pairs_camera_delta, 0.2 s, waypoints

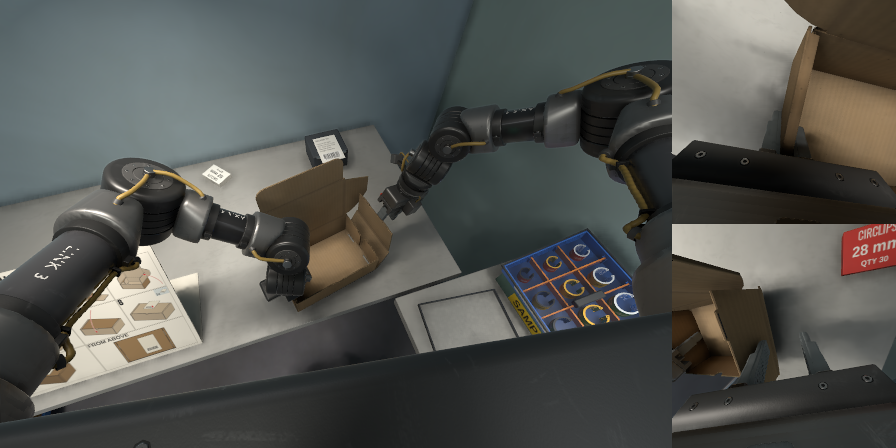R 131 -17 778, -30 53 79, 81 -29 51, 43. L -131 158 773, -16 27 95, 87 -42 27, 9. Base. Head -9 57. Camera 757, 0 -54 -84

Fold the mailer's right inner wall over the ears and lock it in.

R: position x=-61 y=+36 z=-2 rotation rx=-2.0 ry=-8.4 rz=+3.6 grip=+8 | L: position x=-2 y=+2 z=+5 rotation rx=+1.4 ry=-0.6 rz=+0.7 grip=-2 | base forward=+0 left=+0 turn_left=+0.0
